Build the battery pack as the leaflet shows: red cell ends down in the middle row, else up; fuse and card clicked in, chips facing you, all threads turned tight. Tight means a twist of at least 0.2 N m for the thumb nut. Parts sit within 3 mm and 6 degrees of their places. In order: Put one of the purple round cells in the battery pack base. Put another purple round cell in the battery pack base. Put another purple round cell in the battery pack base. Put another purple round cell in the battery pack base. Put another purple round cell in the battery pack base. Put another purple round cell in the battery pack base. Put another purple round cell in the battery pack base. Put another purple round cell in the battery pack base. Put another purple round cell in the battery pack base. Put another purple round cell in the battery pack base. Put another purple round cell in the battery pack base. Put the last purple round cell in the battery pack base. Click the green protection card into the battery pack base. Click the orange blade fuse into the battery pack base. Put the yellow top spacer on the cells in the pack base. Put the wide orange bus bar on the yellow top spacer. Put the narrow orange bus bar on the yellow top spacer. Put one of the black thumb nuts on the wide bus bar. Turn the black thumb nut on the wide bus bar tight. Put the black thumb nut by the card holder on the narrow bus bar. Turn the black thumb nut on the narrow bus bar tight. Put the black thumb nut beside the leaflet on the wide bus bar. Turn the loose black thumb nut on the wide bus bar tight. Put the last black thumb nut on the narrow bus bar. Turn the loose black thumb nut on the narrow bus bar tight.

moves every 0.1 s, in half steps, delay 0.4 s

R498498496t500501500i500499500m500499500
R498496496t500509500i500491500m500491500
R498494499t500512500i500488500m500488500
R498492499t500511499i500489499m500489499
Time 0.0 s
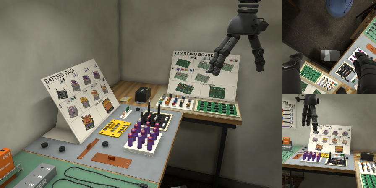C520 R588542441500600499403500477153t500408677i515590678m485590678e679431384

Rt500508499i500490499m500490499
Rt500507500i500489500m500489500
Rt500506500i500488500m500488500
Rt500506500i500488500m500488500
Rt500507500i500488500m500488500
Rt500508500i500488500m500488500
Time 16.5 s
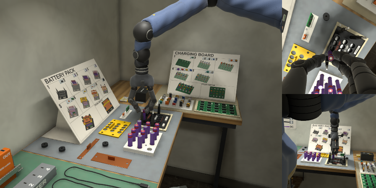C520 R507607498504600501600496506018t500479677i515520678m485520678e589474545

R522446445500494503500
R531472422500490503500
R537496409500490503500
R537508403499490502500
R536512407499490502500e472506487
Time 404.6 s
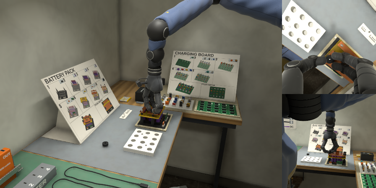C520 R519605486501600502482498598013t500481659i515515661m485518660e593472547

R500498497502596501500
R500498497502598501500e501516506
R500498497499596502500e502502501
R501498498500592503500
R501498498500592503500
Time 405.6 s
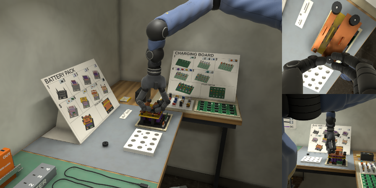C520 R518605487500600501600500497012t500482658i515515660m485518661e595478550

R500498497499598502500e505512504
R500498497499598502500
R500498497502598501500
R500498497502598501500e501518506
R500498497499598502500
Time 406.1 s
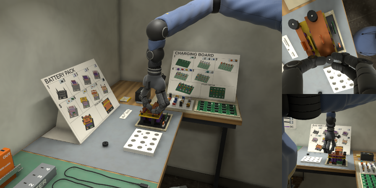C520 R519605487500600501560501420012t500482659i515515660m485517661e596482551

R500498497500596503500e503516505
R500498497500598503500
R500498497500598503500e503512503
R500498497499598502500
R500498497499598502500e503512503
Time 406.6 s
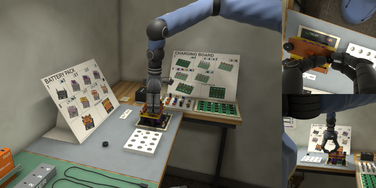C520 R519605487500600502475502403012t500482659i515515660m485517661e596486552

R500498497499598502500
R500498497500596503500
R500498497500598503500e503512503
R500498497500596503500
R500498497499586502500e497478495
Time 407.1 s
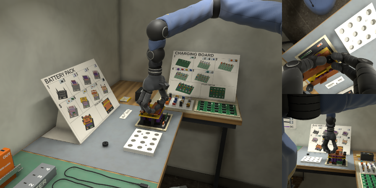C520 R519605487501600501408501461012t500482658i515515660m485517661e597488553

R500498497499570502500e495460491
R500498497500542500500
hold
R501498498500502500500t500504498i500498499
Rt500503499
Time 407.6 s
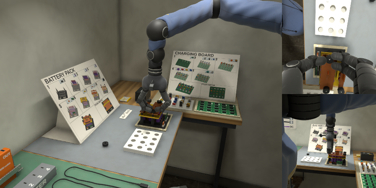C520 R519605486500600501408500540012t500482658i515515660m485517661e596485552

Rt500502499i500499499m500495497
R501498498502492501500t500501500i500499500m500498499
R500498500502482501500t500499500i500501500m500501500
R500498500500464500500t500498500i500502500m500503500
R503498500501446498500t500497500i500504500m500504500e500496500
R503496500501426498500t500497500
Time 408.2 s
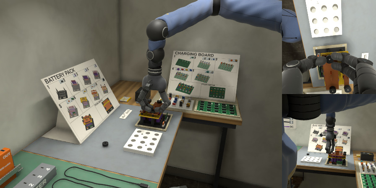C520 R519605486501600501411500545012t500481658i515515660m485517661e596485552

R500494497501410498500t500499500i500503500e500484497
R500494497501404498500i500502500
R501494498501402498500
R501496498500402497500e501488498
R500498500500402497500
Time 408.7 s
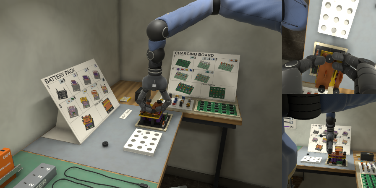C520 R519605487501600502400500507018t500478659i515518660m485520661e596483551

R498496499501402498500m500499499
R498496499501402498500e497492497
R500496497501402498500
R501498498501404498500e497486495
R501498498501404498500
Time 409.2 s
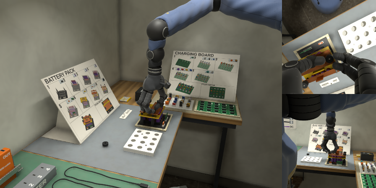C520 R519605487501600502440502420020t500478658i515520660m485521661e595479550

R498496496501402498500e495486493
R500498497500402497500
R500496497500402497500e495488493
R500496497501402498500
R499496494501402498500e494484492
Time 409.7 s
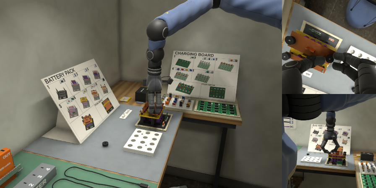C520 R518605487500600502525502403019t500478658i515520660m485520660e594475548

R501498496500402497500
R501498496500404497500e495488493
R501496496501404498500
R501496496501404498500e495484491
R503498497500404497500
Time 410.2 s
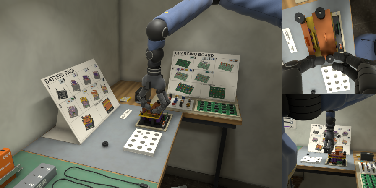C520 R518605487501600502588501453019t500478658i515520660m485520660e593471547

R503496497500400497500e496484492
R503496497501402498500
R502496494501404498500
R504498495500402497500e495486491
R503496497500402497500
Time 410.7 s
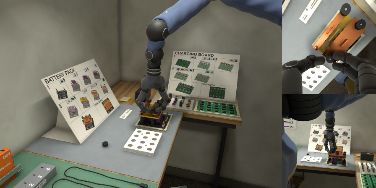C520 R518605487501600502588498548019t500478658i515520660m485520660e591465544

R503498497500402497500
R503500497500402497500e493484489
R504500498500406497500e495492493
R503498497501416498500e506528515
R503498500501434498500e513556529
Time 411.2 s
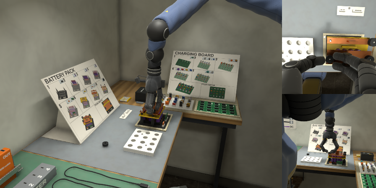C520 R518605486501600503516497599019t500478658i515520660m485520660e590461541

R503498500501464498500
hold
hold
R501498496500500500500
hold
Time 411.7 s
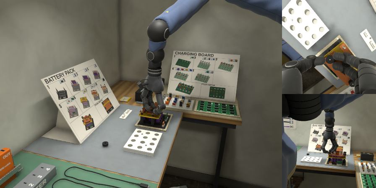C520 R519605486501600503446498584019t500478658i515520660m485520660e591465543

hold
hold
R500496497500508500500t500502500i500498500m500499500e504520511
R500496497500518500500t500505500i500495500m500495500e507534516
R501498498500536500500i500495500e507542519
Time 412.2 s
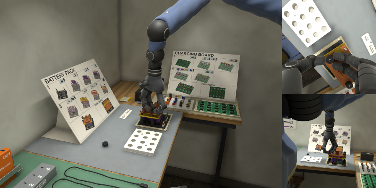C520 R519605486501600503444498583019t500478658i515520660m485520660e591465543

R501498498500554503500t500504500i500495500m500495500
R500496497500576503500t500498500i500495500m500501500
R500498497500590503500t500501499i500499499m500499499
R500498497500596503500t500503498i500497498m500497498e502516504
R500498497502598504500t500505497i500497497m500494497
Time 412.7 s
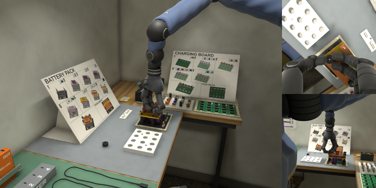C520 R519605486501600503456498590013t500482659i515516660m485517660e592470546

R500498497502598504500
R501498498500594503500e502520507
R501498498500590503500t500504498e500500500
R500498497500592503500
R500498497500596503500e502512504
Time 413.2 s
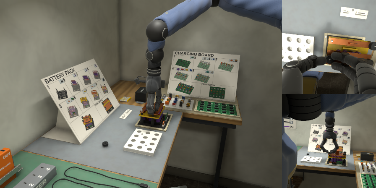C520 R518605486501600503543497590012t500482658i515515661m485518660e593476548

R501498498500598503500
R501498498502596504500
R500498497502596504500e503514505
R500498497500598503500
R500498497500598503500
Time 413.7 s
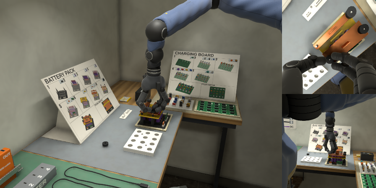C520 R518605487501600503597498524012t500482658i515515660m485517660e593478549

R500498497502596504500e503516505
R500498497502596504500
R500498497500598503500
R500498497500598503500e505514507
R500498497500598503500
